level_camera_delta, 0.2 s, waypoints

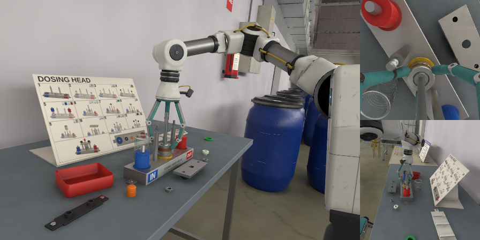R -31 232 760, 0 100 0, 3 0 -100, 39, tips 0 -24 200, 24 14 200, -22 13 199. Base. Camera 308, 2 19 98, 100 -9 0

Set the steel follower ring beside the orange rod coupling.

R500490500500500500485t500509498i488493497m510495497 B500500500
